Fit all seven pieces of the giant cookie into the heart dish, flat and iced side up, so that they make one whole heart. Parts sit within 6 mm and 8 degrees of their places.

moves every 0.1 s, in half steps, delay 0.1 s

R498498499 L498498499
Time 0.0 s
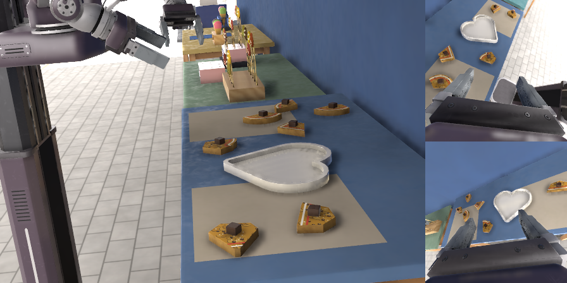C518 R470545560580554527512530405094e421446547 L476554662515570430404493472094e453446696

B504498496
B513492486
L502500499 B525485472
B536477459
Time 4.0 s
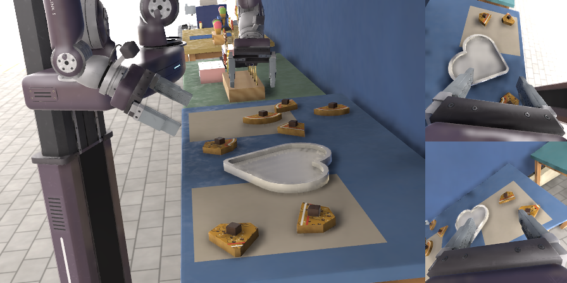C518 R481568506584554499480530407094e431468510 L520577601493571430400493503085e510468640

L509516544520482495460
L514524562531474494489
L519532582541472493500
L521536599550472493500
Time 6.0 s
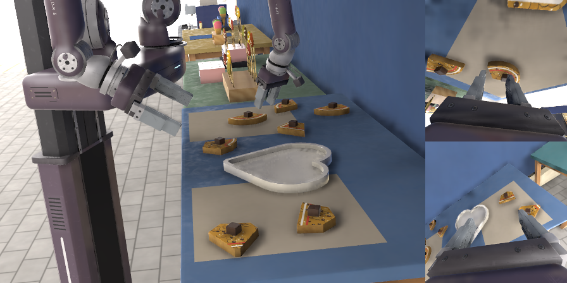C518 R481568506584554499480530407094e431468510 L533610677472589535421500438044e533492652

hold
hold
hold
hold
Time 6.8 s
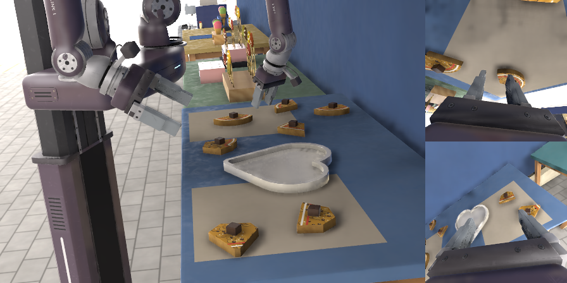C518 R481568506584554499480530407094e431468510 L529610678472589535421500438044e532491653

L436496516
L440500515
L458518511
L476534506
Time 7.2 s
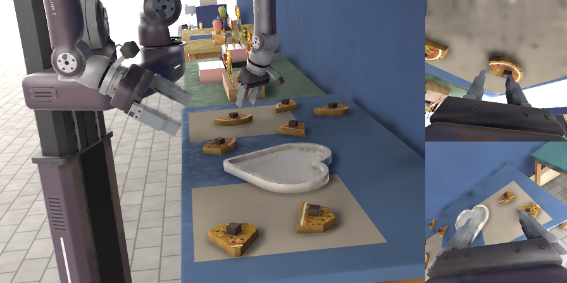C518 R481568506584554499480530407094e431468510 L517611681473589536421501438044e530491659

L489538503
L498530501
L498516499
L500506500501500498475
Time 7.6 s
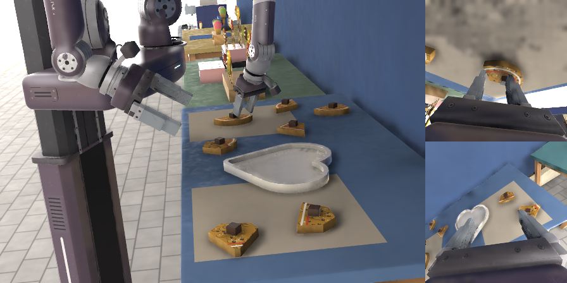C518 R481568506584554499480530407094e431468510 L516617682472589536421500438044e531496660

hold
L499504502
hold
hold
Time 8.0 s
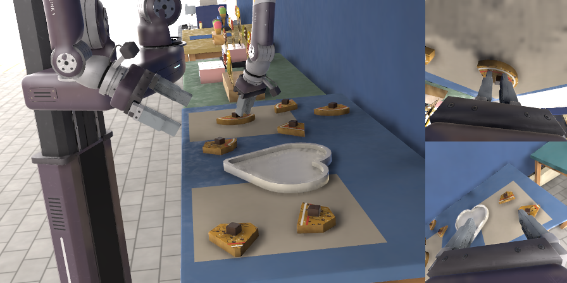C518 R481568506584554499480530407094e431468510 L516617682472589536421501438019e532497660

hold
L505490497500500500525
L508478492
L511470489
L508470488
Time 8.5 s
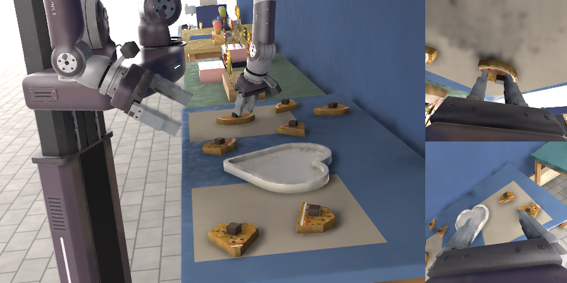C518 R481568506584554499480530407094e431468510 L517615681472589536421501438044e531493658

L503480490
hold
hold
hold
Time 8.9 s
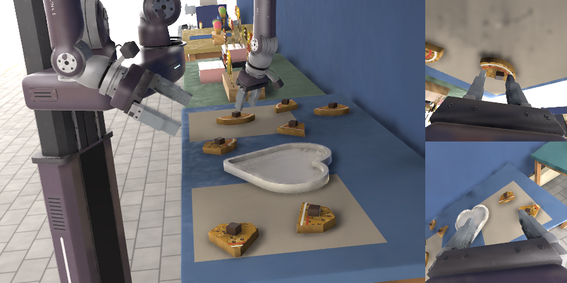C518 R481568506584554499480530407094e431468510 L518611679472589536421501438044e531491656

hold
hold
L498496501
hold
hold
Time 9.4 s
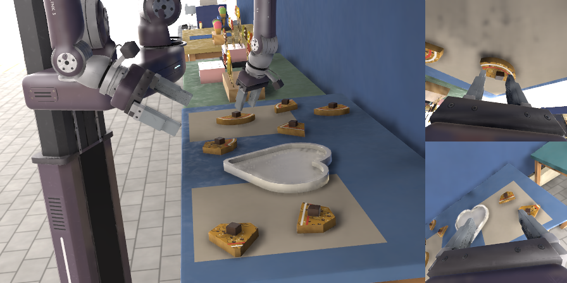C518 R481568506584554499480530407094e431468510 L518611679472589536421501438044e530491656

hold
L491498504
L481498509
L468496518498500499500
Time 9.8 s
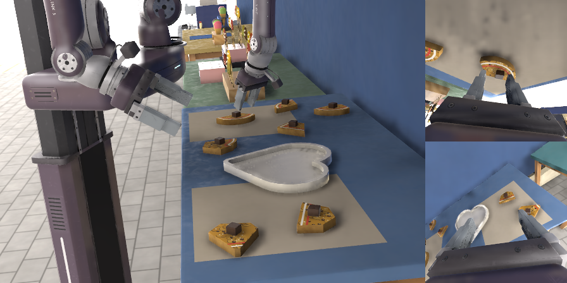C518 R481568506584554499480530407094e431468510 L516611680472589536421501438044e530491658

L461500523
L468514520
L478526511501500498500
L491532504
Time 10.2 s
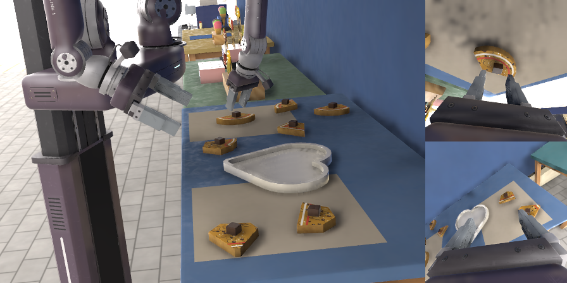C518 R481568506584554499480530407094e431468510 L510614684473589535422500438044e528493664

L498528501
L500516500
hold
hold
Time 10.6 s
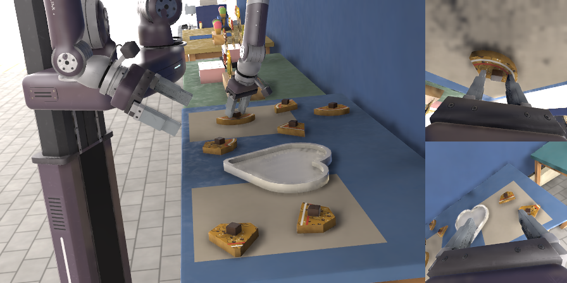C518 R481568506584554499480530407094e431468510 L510618684473589535422501438044e529497665

L498498499500500500475
hold
hold
hold
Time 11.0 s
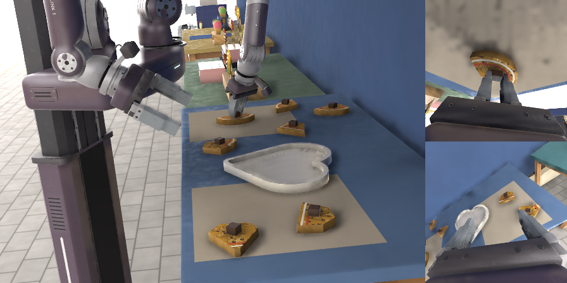C518 R481568506584554499480530407094e431468510 L510618684473589535422501438021e529497665

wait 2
R500502506506500502460 L500488500
R502504517514500502460 L501472498500502500500
R504508532528500503468 L506452493500508500500
R506514547542498507500 L514440487500518500500
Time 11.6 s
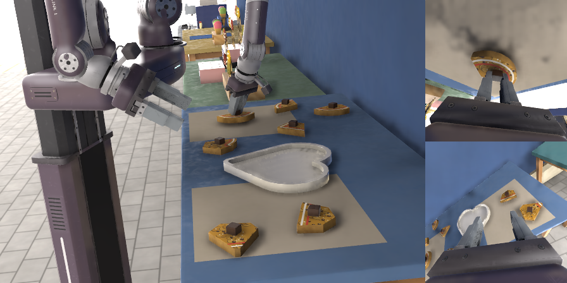C518 R481568509584555503480536409044e432468509 L510614684473590536421501439021e527492663

R510518563553496512500 L525448476498532499500
R511520573557494518500 L536466466498546499500
R511522582558490524500 L546482459498556499500
R510522584557486528500 L552490454498562499500
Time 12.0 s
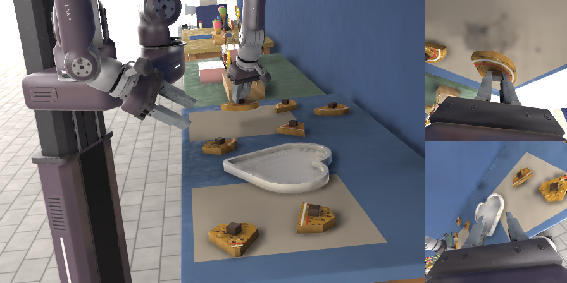C518 R484573523577557527477566428044e441471503 L516605678484590541407501462021e527484653

R508524585551480533500 L553492450496566499500
R505524588543476539500 L549492449496566501500
R504524592536470543500 L547492449498566501500
R505526595527466547500 L545492448498566499500
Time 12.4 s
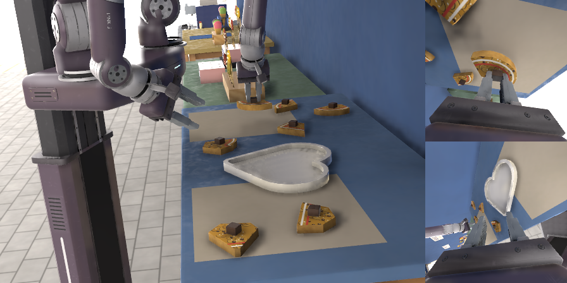C518 R486578541555560558466580450044e460475502 L527603667504591542400500509021e527482642

R505528595518464548500 L543492447496566499500
R504528599509464550500 L541494447496566501500
R504530601498464551500 L539494446498566501500
R505532603490466551500 L537494446498566501500
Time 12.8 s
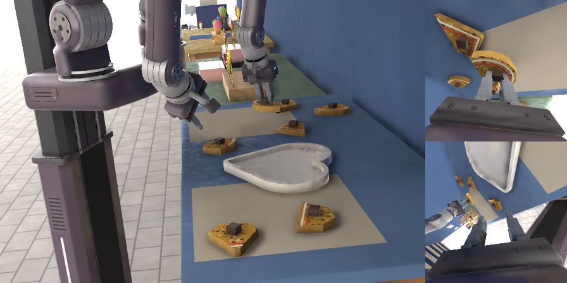C518 R487584561515565575451570449044e482478520 L536602656522591534416500554021e526480635

R509534604481472547500 L536494445498566501500
R511534605474480541500 L532496444498566499500
R513532603470490535500 L530496444498566499500
R516532602467496530500 L526496441500566500500
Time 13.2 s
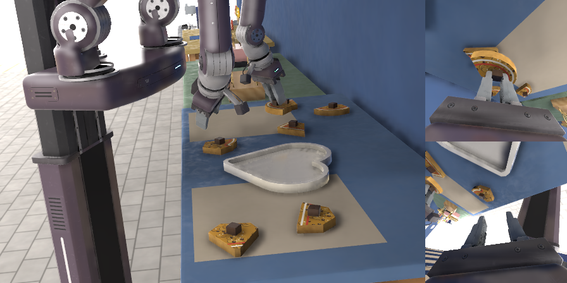C518 R490592583477574564442542430044e493481549 L543601644535592520451500587021e525479632

R518534602465504524500 L526496441500566500500
R521538599464512517500 L524498440498566499500
R520548593468516512500 L521500439498566499500
R518554579473518509500 L517502438498566499500
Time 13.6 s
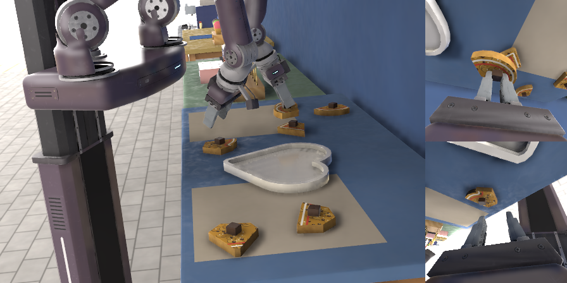C518 R494600604465583544434512425044e493488572 L549601632540592502496500600021e525479630

R514550556482516505500 L517502438498568499500
R510540534489512503500 L514502440498568499500
R504520516 L510502441499566498500
R501506504 L508504440499566498500
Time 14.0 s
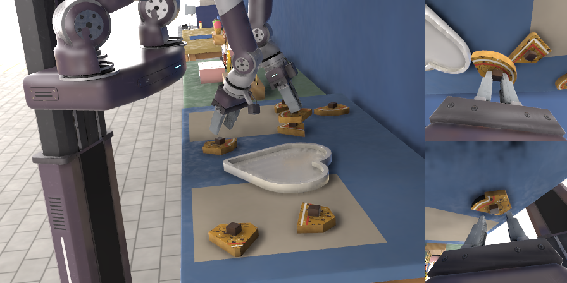C518 R496610614465586536428499431044e494496580 L552602621537592485538500592021e526480629

L506504439499566498500
L504506441498566499500
L501506442498566499500
L497506443496566499500
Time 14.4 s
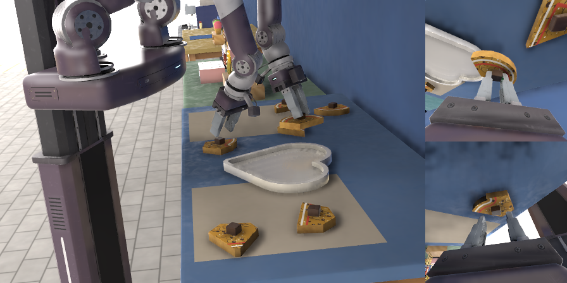C518 R496611614465586536427499431044e494497580 L553604607525591467580500559021e529483626

L495504443496566499500
L492504444496566499500
L490504445496566499500
L489504447496564499500
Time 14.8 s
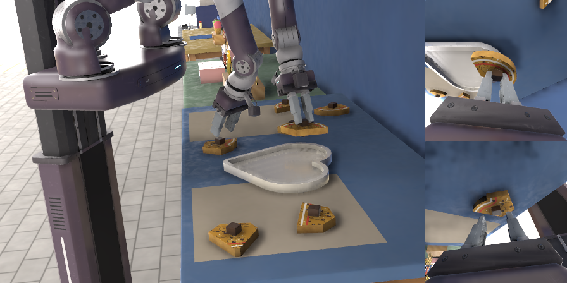C518 R497611615465586536427500431044e494497580 L552605595507590458599500515021e531486621

L491506456496554499500
L492512467498542499500
L493518479498528499500
L495520488498514499500
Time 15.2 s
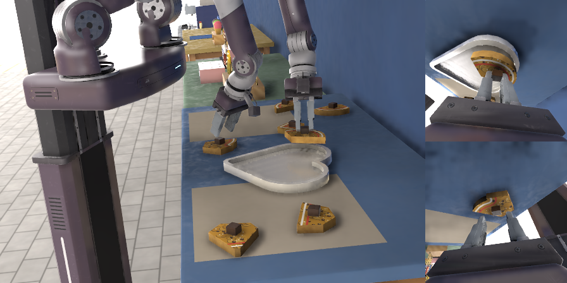C518 R497611614465586536427500431044e494497580 L551608586491590457598500479021e533491617

L495512495
hold
hold
L498498499
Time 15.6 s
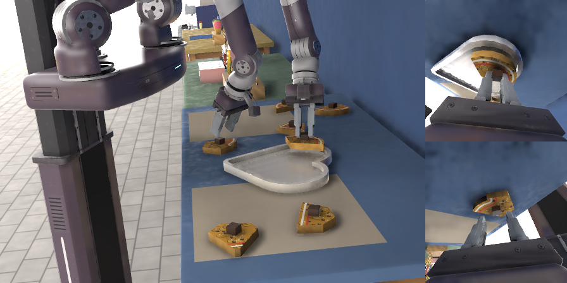C518 R497611615465586536427500431044e494497580 L551610586489589456597500475021e534493616

hold
hold
R496496499
hold
hold
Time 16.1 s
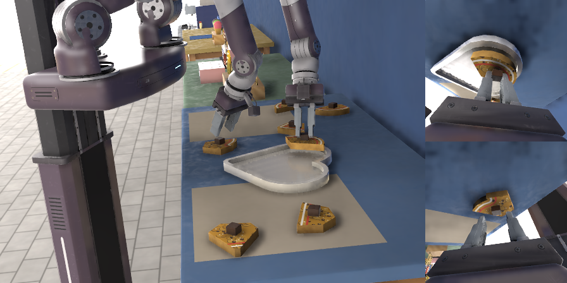C518 R496610615465586536427500431044e494496580 L551610586489589456597500475021e534493616

hold
R496502499 L496500499
R494504498 L497502497
R494508500 L497502497
R493508502 L497502497
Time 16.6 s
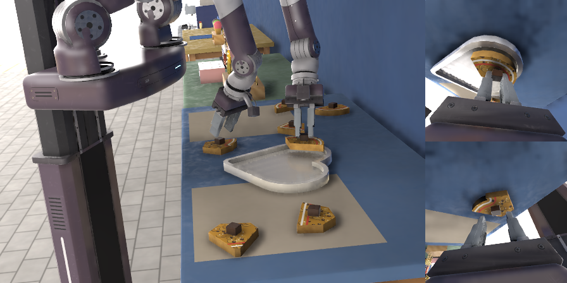C518 R496611615465586536427500431044e494497581 L551611585489589456597500475021e534494616

R493508502 L497504497
R493508502 L498504499501502498500
R493510502 L498502499
R491510502 L498502499500500500500
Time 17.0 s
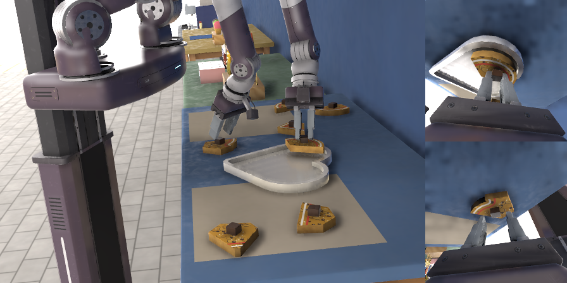C518 R495613615465586536427500431044e494499582 L551612585489589456597499475021e534495616

R491508502498500499500 L498504499
R493508502 L498504499
R495508503 L498502499
R493508502 L498502499
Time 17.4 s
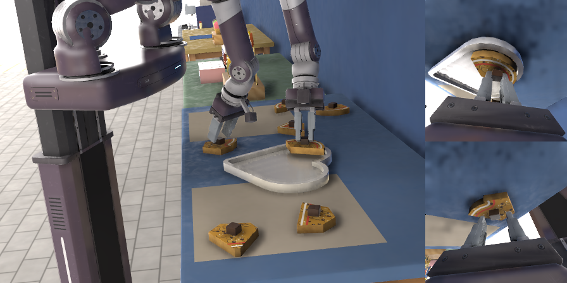C518 R494616616465587535427499431044e494501583 L551613585489589456597500475021e535496616

R493508502 L498504499
R495508503501500498475 L498504499
L500506500
L499506502
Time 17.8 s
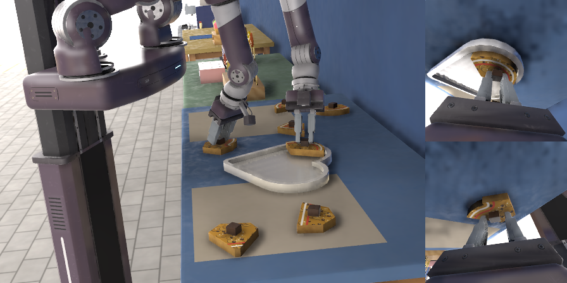C518 R493617617466587536427499431021e494502584 L551614585489589456597500475021e535497616

hold
hold
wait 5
L497498497
hold
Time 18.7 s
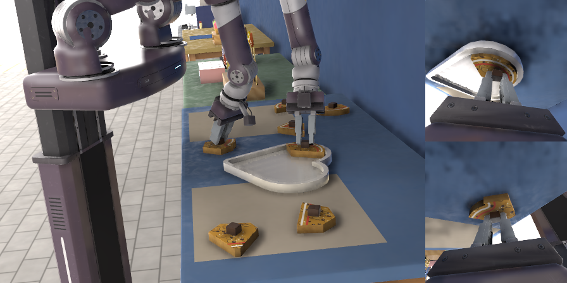C518 R493617617466587536427500431021e494502584 L551615586489589456597500475021e535498616

hold
hold
R496488499 L496498499500500500523
R498472499
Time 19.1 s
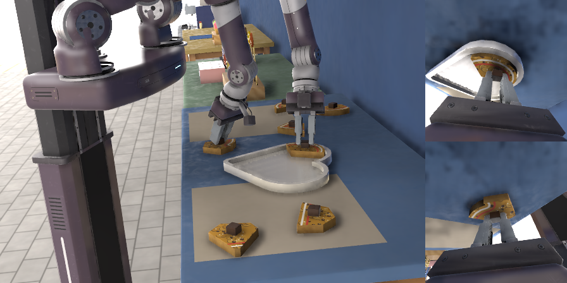C518 R493617617466587536427499431021e493501584 L551615585489589456597500475042e535498616

R509450498500502500500 L496496499
R521434493500504500500 L498494499
R539436488498508499500 L499484498
R552450483498510499500 L500472500
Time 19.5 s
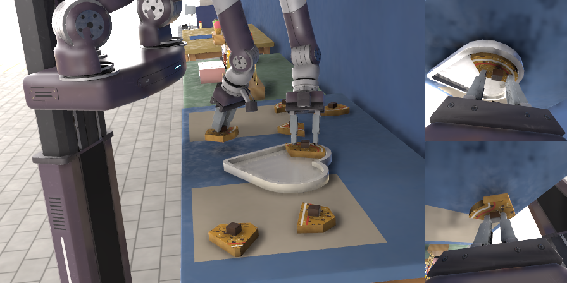C518 R498605615467587536425499434021e492492580 L551614585489589456597500475044e535497616

R565468480497512497500 L508460510501498498500
R568484477497514497500 L518456524500494500500
R567492475497516497500 L535464547502486501500
R562494471499514498500 L551478572502480501500
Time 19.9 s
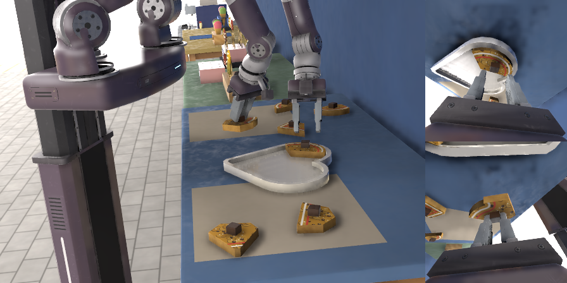C518 R512601611472588537419499442021e495491574 L555606591492590456598499480044e534490621

R560494471499514498500 L564484592502474501500
R556494468499514498500 L568488601502472501500
R551494466498516499500 L566488607502470499500
R547496463500516500500 L562490606502470499500
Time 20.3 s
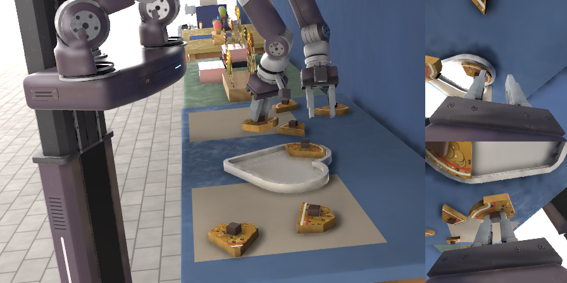C518 R525600604477589539413499451021e499493568 L570604612500590456600500500044e535491636

R543498462501514498500 L556492606500470500500
R540500459501514498500 L550494607500470500500
R538500459500516500500 L544498605501470498500
R534502458500516500500 L540500606499468498500
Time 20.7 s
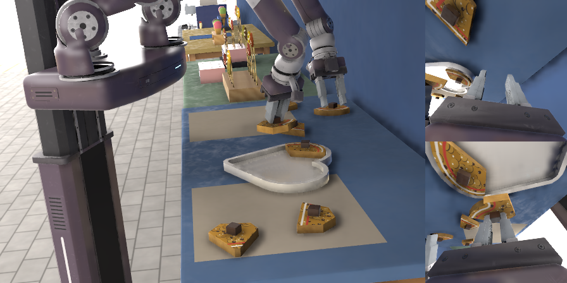C518 R534600596481589542408499461021e501496561 L581602634510590457598500521044e535495650

R529504456500514500500 L531504606497468497500
R527502453502514499500 L528506605497470497500
R524502450502514499500 L522508603497470497500
R520504449502514501500 L515510604497468497500
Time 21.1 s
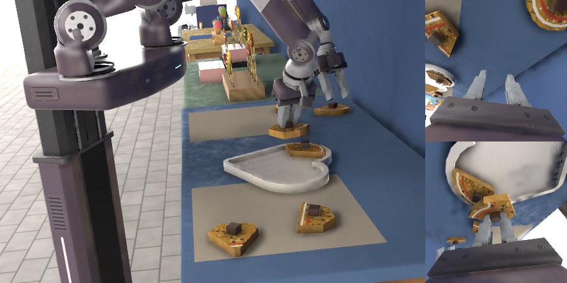C518 R540601586486588545405500470021e503498554 L588604657520588457591500543044e533501663

R514506448502514501500 L509510604497468497500
R512506449504514501500 L505510603495470496500
R508512455504512501500 L500516593495472495500
R504520462502510501500 L497524580497476495500
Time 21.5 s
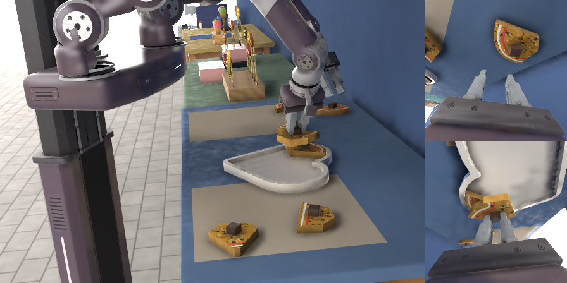C518 R543603576489587548402499480021e505500546 L589607678531586460579500561044e529509675

R500524475 L496528555499482496500
R497524487501504498500 L495526534499490498500
R498514493 L496516515
R497504497 L497504503501498498500
